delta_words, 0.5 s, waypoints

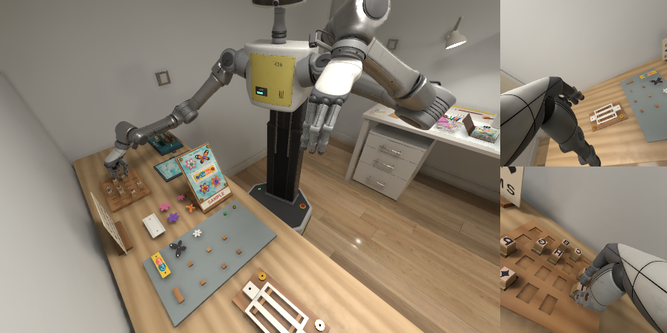R -672 667 789, 0 100 0, -76 0 -65, 4, tips 16 35 134, 17 63 135, 7 47 76, -11 44 68. L 141 238 409, 0 100 0, 52 0 85, 104, tips 9 10 133, 25 -112 135, 7 -113 135, -11 -113 131. Base. Camera 712, -3 63 78, 100 4 0

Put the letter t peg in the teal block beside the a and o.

R right 10 up 50 away 50 tipaway 0 close 4t501512497i502489496m500500494r500501494 L right 0 B500500500
